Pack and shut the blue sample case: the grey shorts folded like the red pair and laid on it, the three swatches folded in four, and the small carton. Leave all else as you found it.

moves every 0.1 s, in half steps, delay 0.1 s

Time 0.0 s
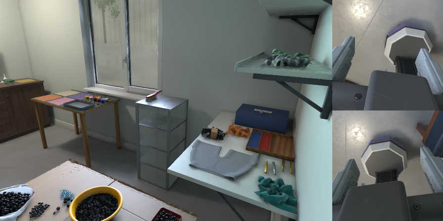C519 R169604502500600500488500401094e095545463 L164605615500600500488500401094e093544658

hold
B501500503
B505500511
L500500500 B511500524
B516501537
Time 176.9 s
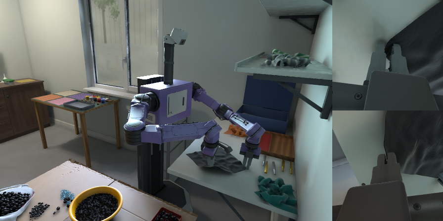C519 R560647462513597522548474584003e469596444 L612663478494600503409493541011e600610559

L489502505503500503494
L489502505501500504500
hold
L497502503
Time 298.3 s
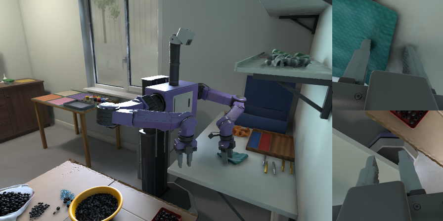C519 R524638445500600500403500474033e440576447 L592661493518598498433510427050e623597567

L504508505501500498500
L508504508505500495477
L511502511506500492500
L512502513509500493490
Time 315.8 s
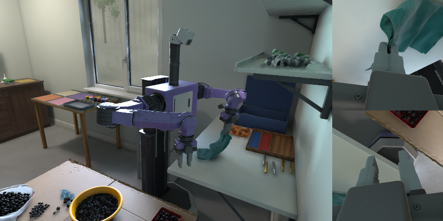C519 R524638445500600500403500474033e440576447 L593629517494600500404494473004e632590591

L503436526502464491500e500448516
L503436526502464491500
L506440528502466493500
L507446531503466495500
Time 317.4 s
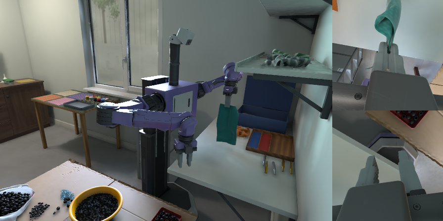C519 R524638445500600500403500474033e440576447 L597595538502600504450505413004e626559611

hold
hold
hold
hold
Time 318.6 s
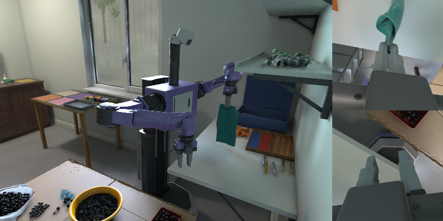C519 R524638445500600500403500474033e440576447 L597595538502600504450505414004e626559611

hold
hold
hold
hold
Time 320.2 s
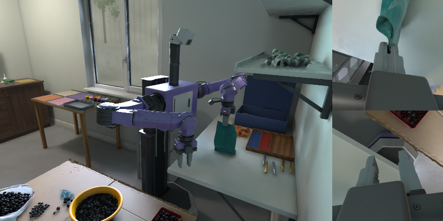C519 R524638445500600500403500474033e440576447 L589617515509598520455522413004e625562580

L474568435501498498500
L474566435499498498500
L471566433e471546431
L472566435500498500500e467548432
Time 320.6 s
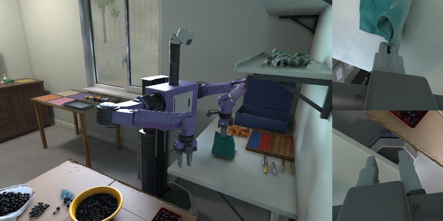C519 R524638445500600500403500474033e440576447 L585629503511597523457525413004e621568565

L472566435e466552439
L475560439e463548442
L473556441496500501500e466548451
L474554443e465548458
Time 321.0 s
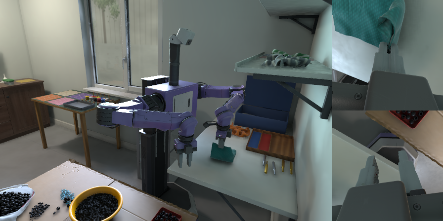C519 R524638445500600500403500474033e440576447 L580641492510597524457526413004e615577554

L474554445494500502500
L474554445494500502500
L474552445494500502500
L475546447492500502500
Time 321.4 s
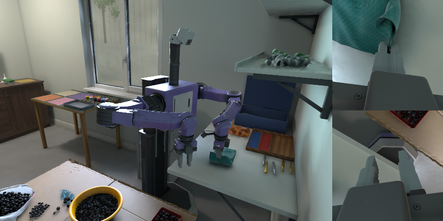C519 R524638445500600500403500474033e440576447 L575650482510597521457524413004e608585546

L476540451492500502500e464538477
L477538454491500505500
L478534458491500505505
L485524469
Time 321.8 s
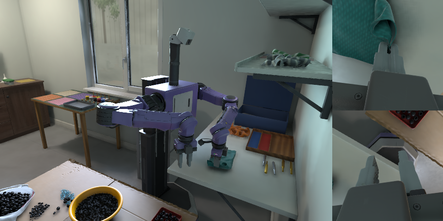C519 R524638445500600500403500474033e440576447 L571658474508598518457519412005e601591540

L492510479494500502508
L497502488494500502500
L498498492494500502507
L498500494
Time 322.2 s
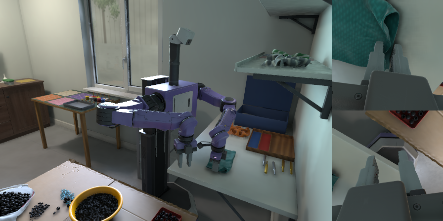C519 R524638445500600500403500474033e440576447 L569660470507599514457516411022e598593538

L496500493497500503500
L491502484493500504500
L487502477487500506500
L486502471485500506500e498514501
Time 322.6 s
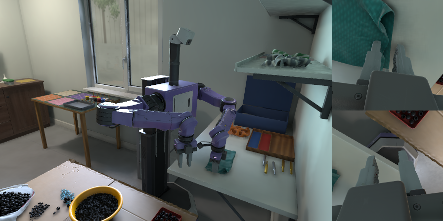C519 R524638445500600500403500474033e440576447 L568660468505599511457512411022e598594539

L484500473486500508506
L488482478488500508500
L492462488491500505506
L496446493492500502500
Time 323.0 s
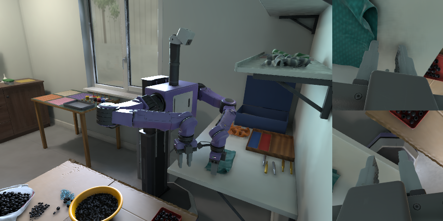C519 R524638445500600500403500474033e440576447 L566659463501600503456503410035e598595539

L498442501494500502507e514478506
L505446526
L512450553499500502507
L520452573
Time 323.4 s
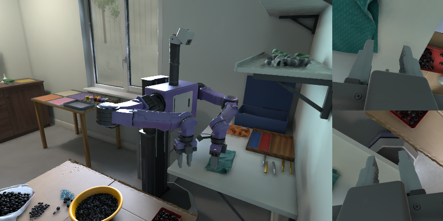C519 R524638445500600500403500474033e440576447 L566649465500600499456499410049e601591540

L520452581500500500507e562468551
L519452582502500499500e557466555
L518452580502500499508e550466555
L520452580e546468556
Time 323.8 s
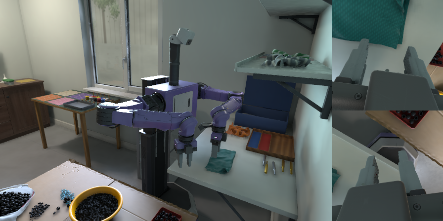C519 R524638445500600500403500474033e440576447 L569640479500600499456499410064e612585550

L519456576
L513470555
hold
L502496508
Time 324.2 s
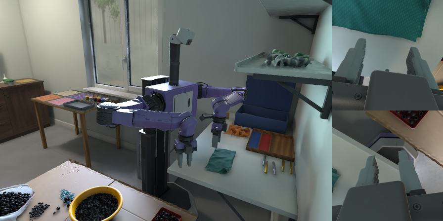C519 R524638446500600500403500474033e440576447 L572633490500600499456499410063e620580559

L500500500
hold
L502498506500500500507
L507484527
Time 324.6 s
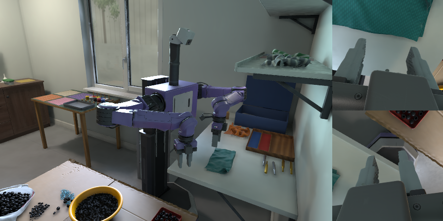C519 R524638445500600500403500474033e440576447 L572633491500600500456499410063e620579560

L511470549
L511472547
L506484528e509494518
hold
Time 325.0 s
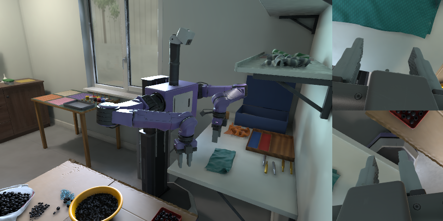C519 R524638445500600500403500474033e440576447 L573629497500600499456499410070e623576565

hold
hold
hold
hold
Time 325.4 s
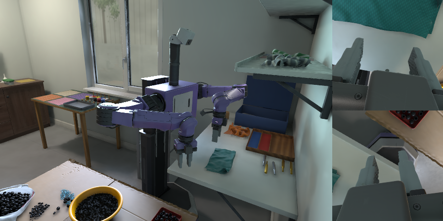C519 R524638445500600500403500474033e440576447 L573629497500600500456499410070e623576566

hold
hold
L515532496499500498497
L529566494499498496500e508538506
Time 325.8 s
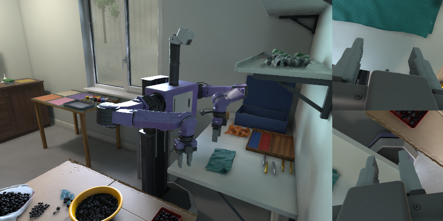C519 R524638445500600500403500474033e440576447 L573629498500600499456499410070e623576566

L542594493498496494500e511558509
L543598492496496493497e511562509
L543596492496496493500e508560512
L540594493496496493500e506560515
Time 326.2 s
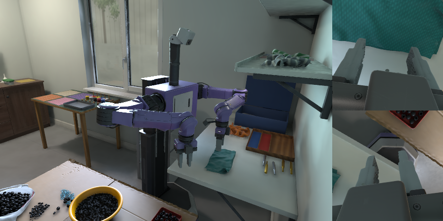C519 R524638445500600500403500474033e440576447 L580645496503600498458500409064e624584567

L528584494e500554506
L514570498
L504548499
L500526500
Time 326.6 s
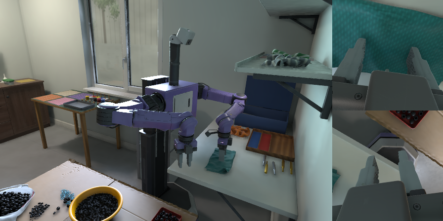C519 R524638445500600500403500474033e440576447 L585659495506600497459500409064e625594568

L498514501
L498510501
hold
L500502500
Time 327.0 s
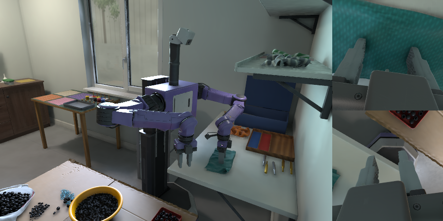C519 R524638445500600500403500474033e440576447 L585662495506600497459500409064e624596568

hold
L500500500500500500490
L500500500500500500490
L500500500500500500494
hold
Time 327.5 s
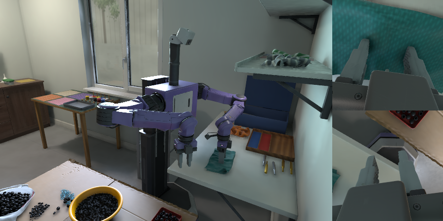C519 R524638445500600500403500474033e440576447 L585662495506600497459500409054e624596568

hold
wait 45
L500500500500500500490
L500500500500500500490
L500500500500500500490
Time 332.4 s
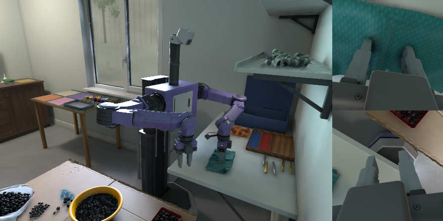C519 R524638445500600500403500474033e440576447 L585662495506600497459500409038e624596568

L500500500500500500493
hold
hold
L500500500500500500490
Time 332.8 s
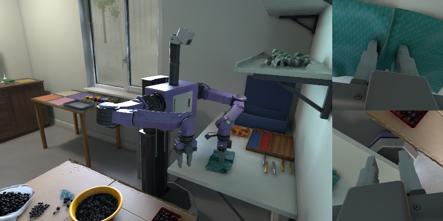C519 R524638445500600500403500474033e440576447 L585662495506600497459500409032e624596568

L500500500500500500490
L500500500500500500494
hold
hold
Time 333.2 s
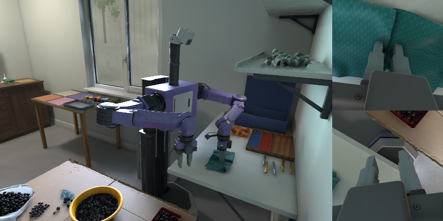C519 R524638445500600500403500474033e440576447 L585662495506600497459500409016e624596568

hold
L500500500500500500492
L500498500500500500492
L500500500500500500495
hold
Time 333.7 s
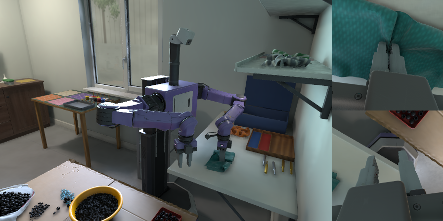C519 R524638445500600500403500474033e440576447 L585662495506600497459500409007e624596568

hold
L501500502
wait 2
L500500500
hold
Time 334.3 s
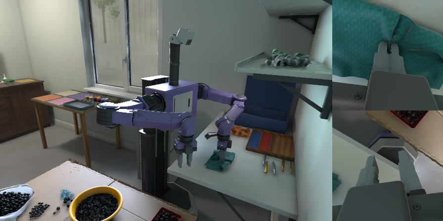C519 R524638445500600500403500474033e440576447 L585662495506600497459500409004e624596568

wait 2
L500480500
L501460502e505480505
L502444501e505474505
L502442501
L502442501500500500500
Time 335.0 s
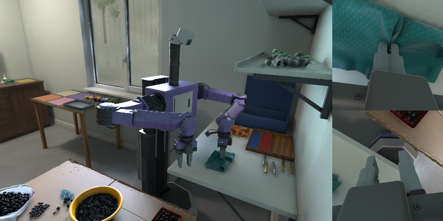C519 R524638445500600500403500474033e440576447 L585657496506600497459500409004e625593569

L502444501
L501462502
hold
L500496500
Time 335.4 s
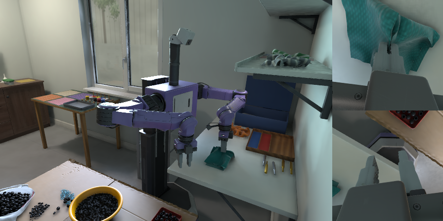C519 R524638445500600500403500474033e440576447 L585647496506600497459499409004e625587569

hold
hold
L510472508501502498500e501488504
L521442515505504495500e506470513
L529418521507506494500e504450515
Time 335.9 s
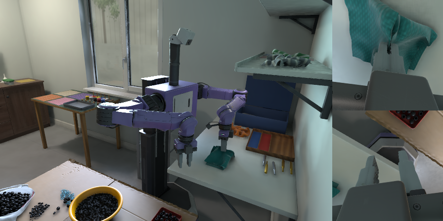C519 R524638445500600500403500474033e440576447 L586646496506600497459500409004e625586569

L532416524507506494500e503444518
L543432536507506494500e510456537
L559448548505506496500e518472559
L570462559505506496500e522484573
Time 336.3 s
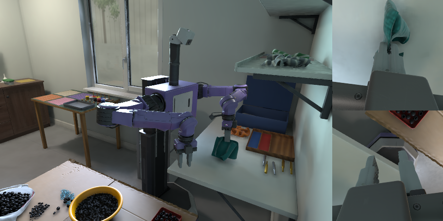C519 R524638445500600500403500474033e440576447 L591632500510600500456504410004e627577573

L576464564e520486580
L576464564503506497500e516488579
L573466563505506496500e513492577
L573466563505506495500e508492575
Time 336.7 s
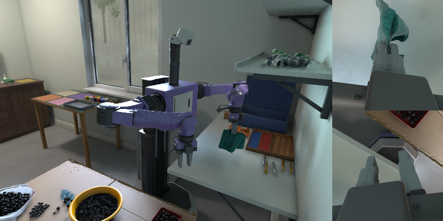C519 R524638445500600500403500474033e440576447 L604625511511599501453506412004e630575587

L570468559505504495500e505494569
L551478542
L526488520502502499500
hold
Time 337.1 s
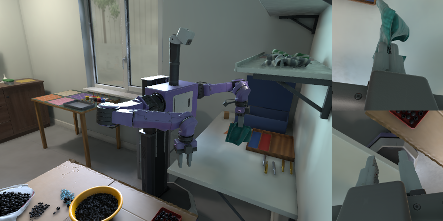C519 R524638445500600500403500474033e440576447 L616619521514599503450509414004e631574600

hold
hold
hold
hold
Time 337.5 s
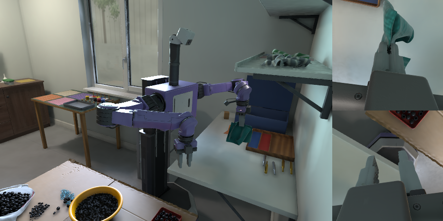C519 R524638445500600500403500474033e440576447 L616619522513599504450510414004e631574600

hold
hold
hold
hold
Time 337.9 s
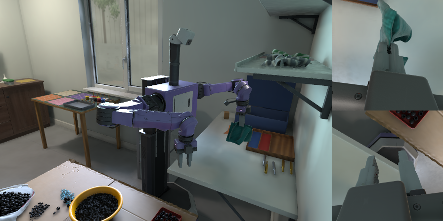C519 R524638445500600500403500474033e440576447 L617619522513599503450510414004e631574600

hold
hold
hold
hold
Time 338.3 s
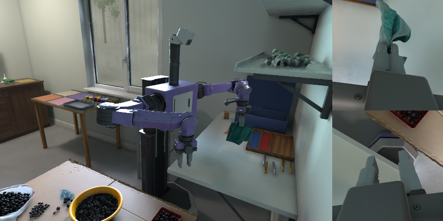C519 R524638445500600500403500474033e440576447 L617619522513599503450510414004e631574600

hold
hold
hold
hold
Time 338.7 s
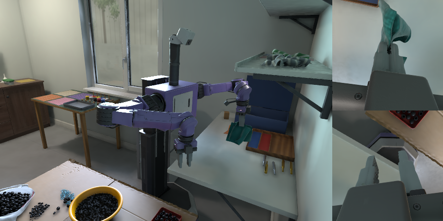C519 R524638445500600500403500474033e440576447 L617619522513599503450510414004e631574600

hold
hold
hold
hold
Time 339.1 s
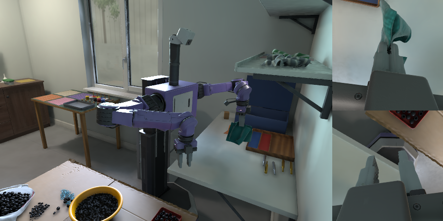C519 R524638445500600500403500474033e440576447 L617619522513599503450510414004e631574600

hold
hold
hold
L492522508509500495500
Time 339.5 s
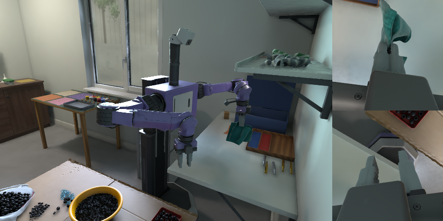C519 R524638445500600500403500474033e440576447 L617619522513599503450510414004e631574600

L484544517518500491500
L475562523525500487500
L474560518525500487500e498504457
L470554498520500490500e494504441
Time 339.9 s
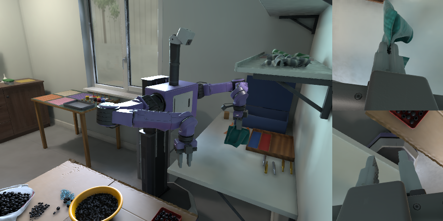C519 R524638445500600500403500474033e440576447 L614627525519597514451521416004e631573597

L465548472515500496500e490506426
L464544454512498497500e485506417
L462542446510498497500e480510414
L462536444508500498500e478514419
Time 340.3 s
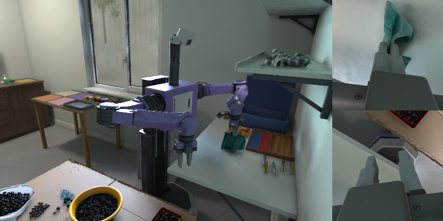C519 R524638445500600500403500474033e440576447 L608635520522595524452532418004e630574585

L459530441e475516424
L458526439e475520430
L458526437
L460526436
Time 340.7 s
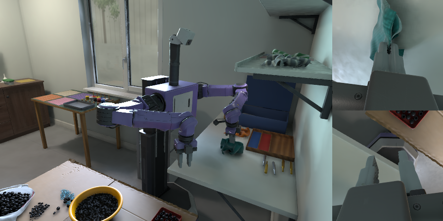C519 R524638445500600500403500474033e440576447 L601641509522594527453534419004e625577571

L460528436
L457534433496500501500e463530440
L453542428492500502500e461546442
L452548424491500505500
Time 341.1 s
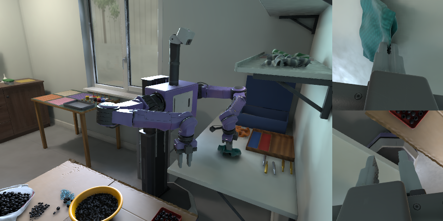C519 R524638445500600500403500474033e440576447 L595645499522594527453534419004e619580559

L452550422489500505500
L451554420488500508500e451552451
L452552422484500509510e456552462
L464538444484500509505e470546475
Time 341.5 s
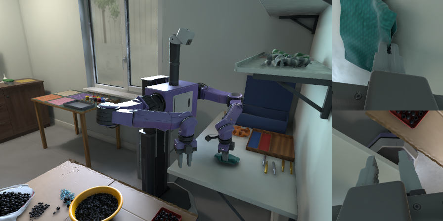C519 R524638445500600500403500474033e440576447 L586654485520596522452529417004e611588548

L481518468487502506500e490520492
L494504485491502505507e500510500
L496500493493500504514
L496500493495500504500
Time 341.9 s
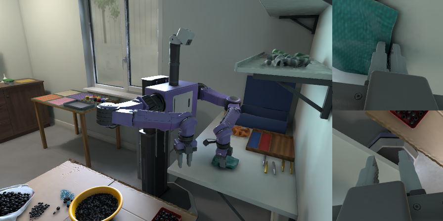C519 R524638445500600500403500474033e440576447 L581659478516598514450520416022e607594545

L495500491495500504500
L491502484491500505500
L487502477487500506500
L482504472486500508500
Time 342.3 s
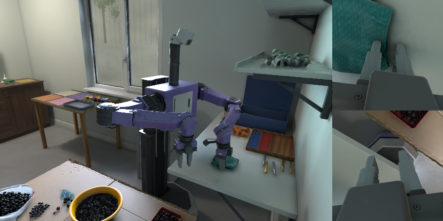C519 R524638445500600500403500474033e440576447 L580659475513599510450515415022e607595546

L481500470486500508504e496516499
L485484477489500507500e501504504
L490464488491500507508e508494506
L495450497495500505500e509478504
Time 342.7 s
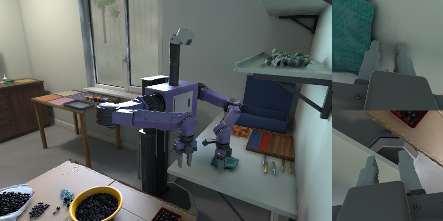C519 R524638445500600500403500474033e440576447 L577658471509600503450507414030e607597545

L497446505495500505508e515474508
L502450529497500505500e530476525
L506454552499500504507e545478544
L510458574502500506500
